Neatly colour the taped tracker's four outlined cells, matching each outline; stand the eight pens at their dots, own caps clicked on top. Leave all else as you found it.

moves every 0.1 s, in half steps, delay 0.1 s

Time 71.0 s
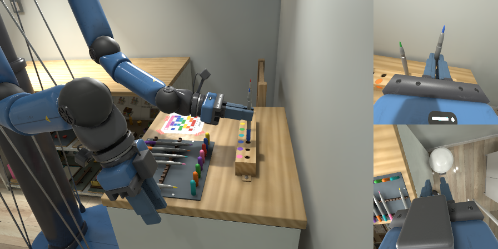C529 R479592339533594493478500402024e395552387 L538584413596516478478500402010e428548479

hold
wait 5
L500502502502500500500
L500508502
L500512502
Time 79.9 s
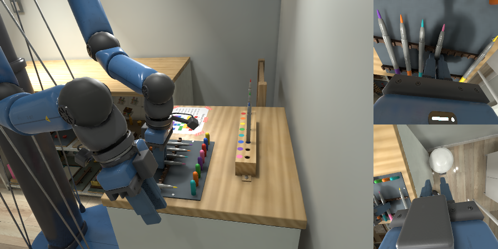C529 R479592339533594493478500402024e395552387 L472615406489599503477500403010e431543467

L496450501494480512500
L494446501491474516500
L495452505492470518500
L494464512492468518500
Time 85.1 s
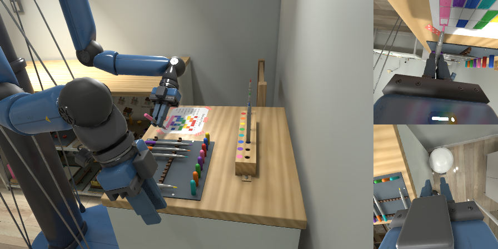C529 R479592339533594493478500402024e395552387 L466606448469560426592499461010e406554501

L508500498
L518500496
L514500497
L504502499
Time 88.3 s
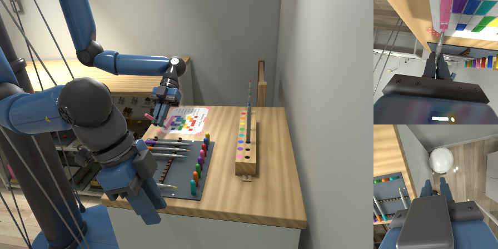C529 R479592339533594493478500402024e395552387 L466606450469560426592500461010e406554501

L510500498
L518500496
L516500498
L506502501
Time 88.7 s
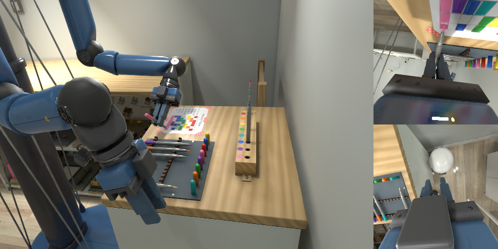C529 R479592339533594493478500402024e395552387 L467606450469560426592500461010e407554501

L491502504
L480502504
L484500504
L495500503
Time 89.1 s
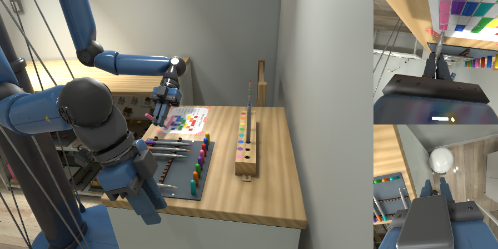C529 R479592339533594493478500402024e395552387 L466606450469560426592499461010e406554501

L508500500
L518500496
hold
hold
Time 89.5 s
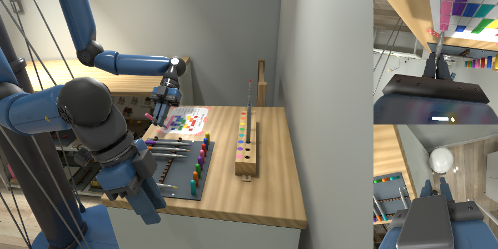C529 R479592339533594493478500402024e395552387 L467606450469560426592500461010e407554501

L499492496
L497486495
L492486494
L490490494
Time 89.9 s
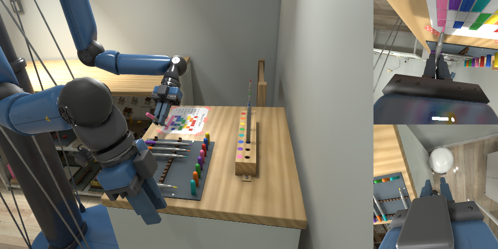C529 R479592339533594493478500402024e395552387 L467605449469560426592500461010e407554501

L495494495
L498498498
hold
hold
hold
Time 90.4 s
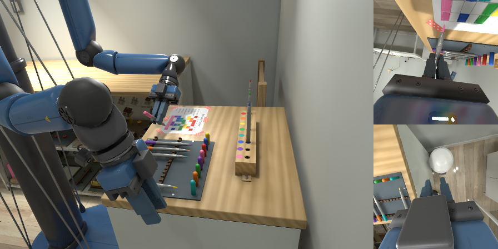C529 R479592339533594493478500402024e395552387 L466603448469560426592500461010e406554501

L500492500502500500500
L500482500503502495500
L500466502505504485500
L502452502509508475500
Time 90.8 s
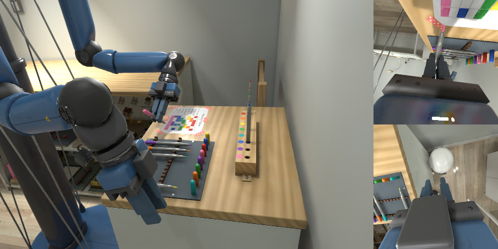C529 R479592339533594493478500402024e395552387 L466601449470562428592498460010e405554501

L507444496514510470500
L512446491515510468500
L521452483513510468500
L527462473513510468500
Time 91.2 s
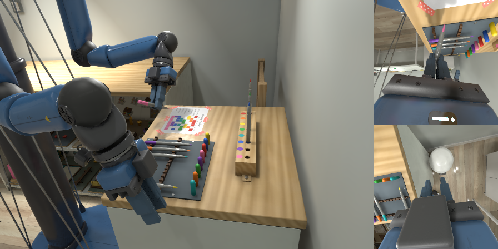C529 R479592339533594493478500402024e395552387 L468589447482575437586481453010e401554502

L531474466513510468500
L533484464513510468500
L533494466513512468500
L533498466515510466500
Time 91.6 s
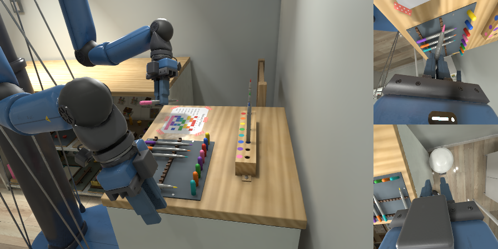C529 R479592339533594493478500402024e395552387 L474584441494583445577469444010e405554501

L533500464515510466500
L533500464513510466500
L535500465513510468500
L533500466513510468500
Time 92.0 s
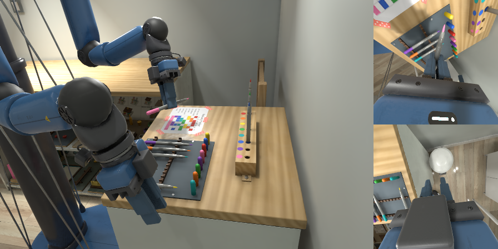C529 R479592339533594493478500402024e395552387 L483584432514589456561457433010e408554499

L533500464513510466500
L533498464515510466500
L533498466515510468500
L535498463513510468500
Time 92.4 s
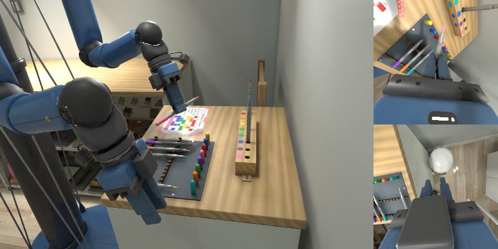C529 R479592339533594493478500402024e395552387 L490584424533587464543452424010e411553496

L533498464513510466500
L533496464515510466500
L533494464515510468500
L533494464513512468500
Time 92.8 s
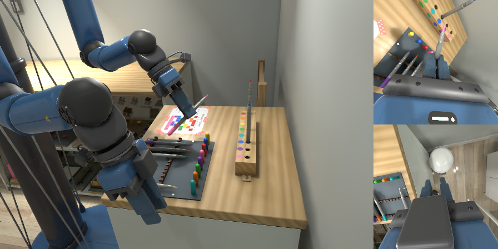C529 R479592339533594493478500402024e395552387 L498584416552580470525453415010e414553492

L532496462513512466500
L533496464513510466500
L535494463513510468500
L535494465515510468500
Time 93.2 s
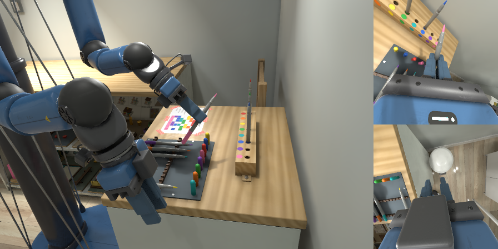C529 R479592339533594493478500402024e395552387 L506583408568568473506458409010e416552487

L540494468515510466500
L545494471513510466500
L550492476513510468500
L553492482513510468500
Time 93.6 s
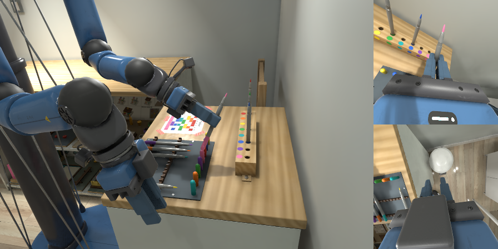C529 R479592339533594493478500402024e395552387 L515582401582552474490469405010e420550481

L554494486513512468500
L553494488513510468500
L547496491513510468500
L539500491513510468500
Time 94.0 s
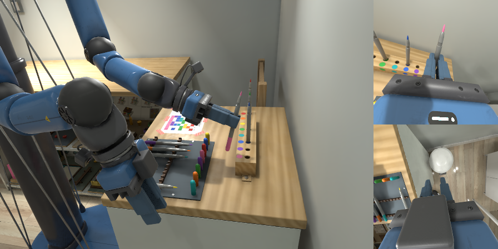C529 R479592339533594493478500402024e395552387 L527580397590533472476484404010e425548476

L529508493512508473500
L521514495510506479500
L514514497507506484500
L508514498504504489500
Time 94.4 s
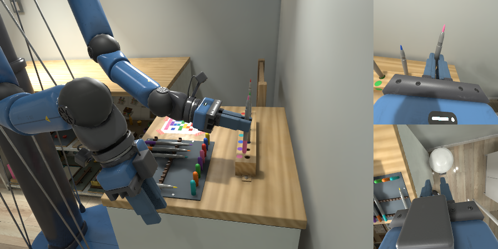C529 R479592339533594493478500402024e395552387 L533583396593519469469497405010e429545472

L504508499503502495500
hold
hold
L498500500
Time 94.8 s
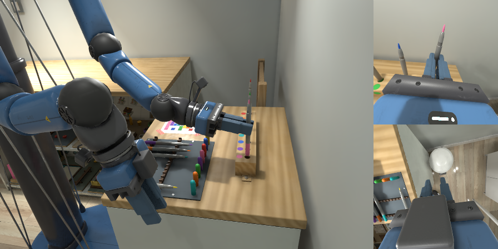C529 R479592339533594493478500402024e395552387 L534584396593516468467500406010e431544471

hold
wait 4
L500502502500500498500
L500506502
L500512500
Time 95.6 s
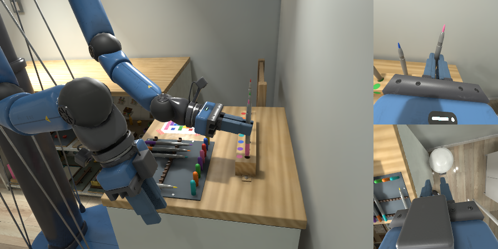C529 R479592339533594493478500402024e395552387 L534585396593516468467500406010e431544471

L500516500
L500512500
L500506500
L500504500
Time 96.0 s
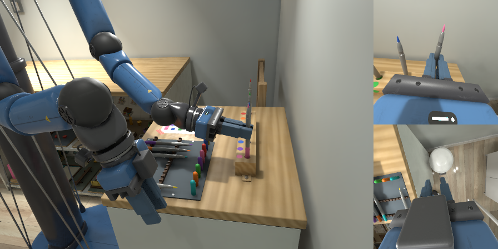C529 R479592339533594493478500402024e395552387 L534587396593516468467500406010e432544470

hold
hold
L500508502
L500516500
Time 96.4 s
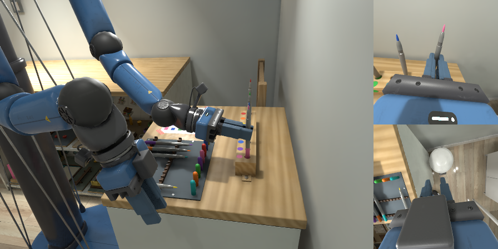C529 R479592339533594493478500402024e395552387 L534588396593516468467500406010e432543469

L500524500
L500528500
L498522500
L500510500500500500512
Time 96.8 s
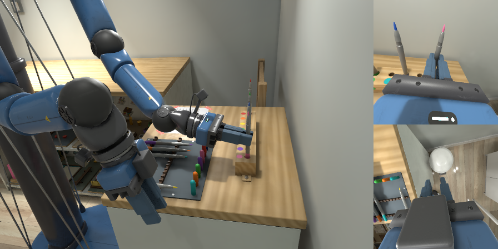C529 R479592339533594493478500402024e395552387 L534593396593516468467500406010e435541466

L500504500
hold
hold
hold
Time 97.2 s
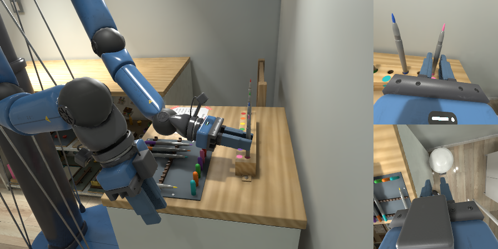C529 R479592339533594493478500402024e395552387 L534595396593515468467500406022e436540465

hold
hold
L493498504
L485496507500498502500
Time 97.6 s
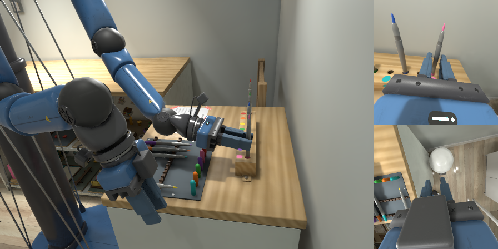C529 R479592339533594493478500402024e395552387 L534595396593516468467500406022e436540465

L472494512502498510500
L460490515506498517500
L455492516507500523500
L455492516508500525500
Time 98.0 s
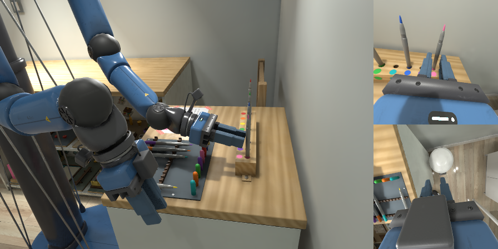C529 R479592339533594493478500402024e395552387 L528593398592523470469500405022e428546473

L455494516508498527500
L453498519509498531500
L454502523510498535500
L455506527510498535500
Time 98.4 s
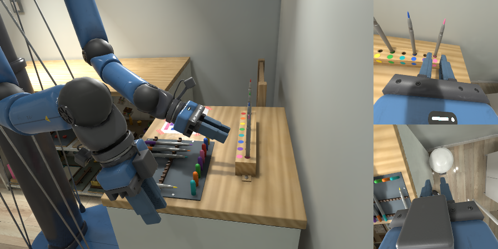C529 R479592339533594493478500402024e395552387 L518592402586543472470499405022e420550481

L456506531510498535500
L456508532510498535500
L458508532510498535500
L458508532510498535500
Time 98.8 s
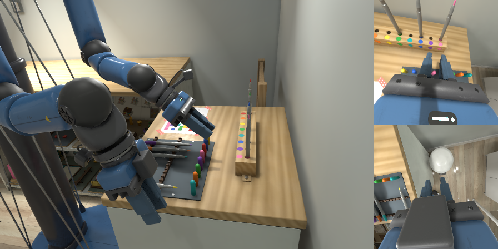C529 R479592339533594493478500402024e395552387 L508593409571566477471498404022e417551485

L456506532510498535500
L456506532512496534500
L457504534512496534500
L455504535510498535500
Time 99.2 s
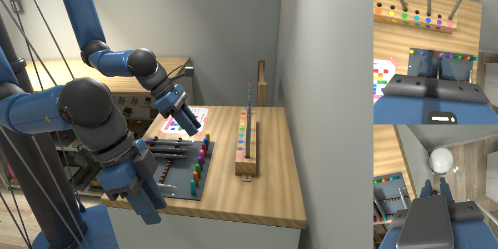C529 R479592339533594493478500402024e395552387 L498595416552584484473498404022e417552487

L454504533510498535500
L456508532512496534500
L460514532512496534500
L463522529510496535500
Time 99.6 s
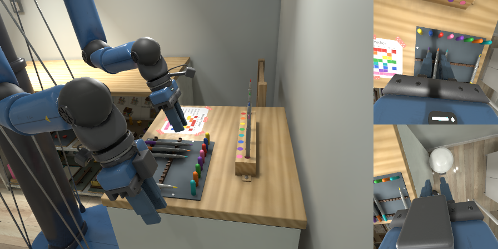C529 R479592339533594493478500402024e395552387 L488596423528596491475499403022e418552487

L465526524510498535500
L469528519509498533500
L479526515509498529500
L486520509507498523500
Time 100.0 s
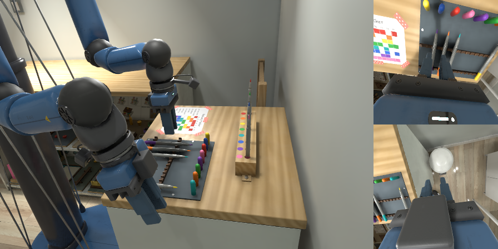C529 R479592339533594493478500402024e395552387 L480601428503600499477499403022e422551485

L489516507505498515500
L495510503504500509500
hold
L500500500
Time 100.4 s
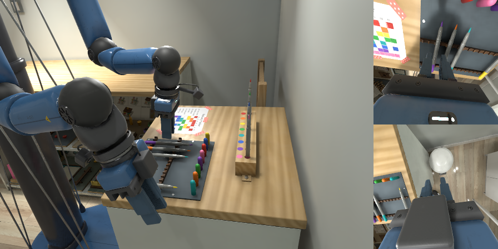C529 R479592339533594493478500402024e395552387 L477605430489599503478501403022e425549483

hold
hold
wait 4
L498512500498498502500
L498526500
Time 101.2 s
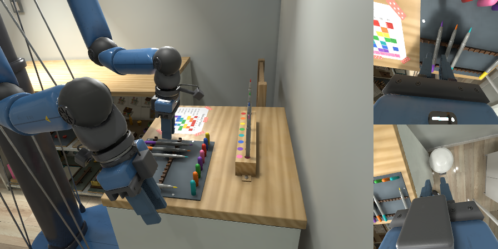C529 R479592339533594493478500402024e395552387 L477606430489599503478501403022e425549482

L500538500
L500542498
L500532498
L500516500
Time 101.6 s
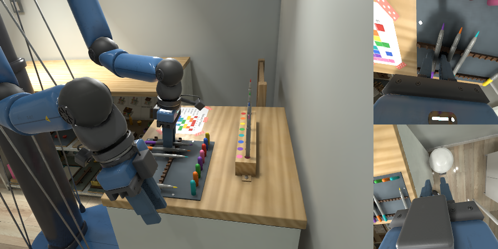C529 R479592339533594493478500402024e395552387 L477614430488599503478500402022e426549482

hold
L498502500
L500500500500500500478
hold
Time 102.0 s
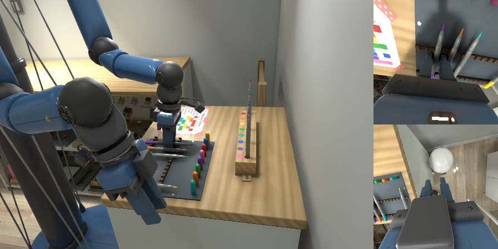C529 R479592339533594493478500402024e395552387 L477615430488599503478500402022e426549482

hold
hold
hold
hold
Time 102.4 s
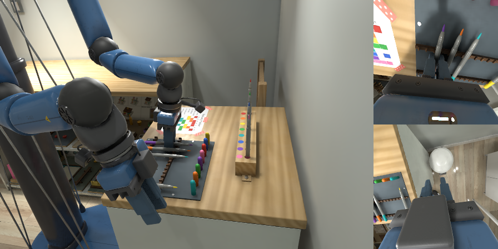C529 R479592339533594493478500402024e395552387 L477615430488599503478500402010e426549482

hold
hold
L500488500
L500474500499500496500
L504448499496500484500
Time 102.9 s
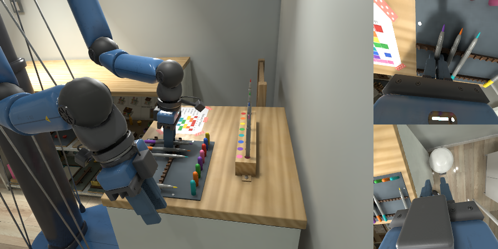C529 R479592339533594493478500402024e395552387 L477614430489599502478500402010e426549482

L508426498494500473500
L515416493492500465500
L524416488492500463500
L538426479492500465500
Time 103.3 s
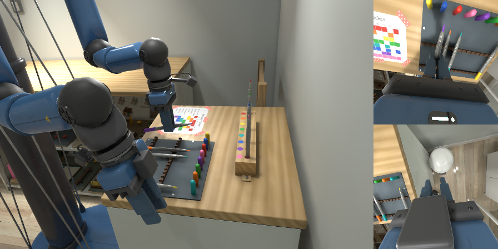C529 R479592339533594493478500402024e395552387 L480597428510599497478500402010e420551486

L551440472492500465500
L560456466492500463500
L561472464492500463500
L560484464492500463500
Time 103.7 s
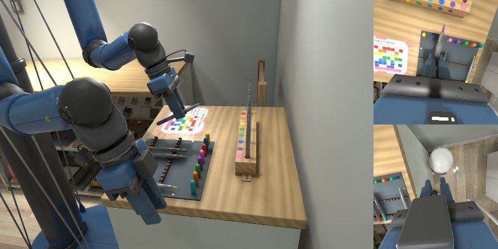C529 R479592339533594493478500402024e395552387 L492586422537593491478500402010e419551486

L560490466491500461500
L560494466491500461500
L562494465492500463500
L562494467490500463500
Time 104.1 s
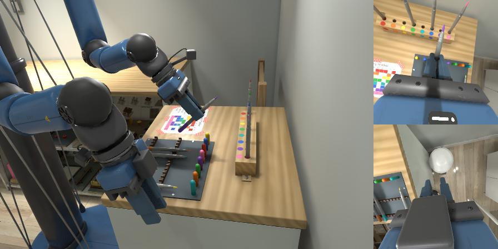C529 R479592339533594493478500402024e395552387 L505584415561578487478500402010e419551484

L565494471490500463500
L565494479491500461500
L564492483491500461500
L558492485492500463500
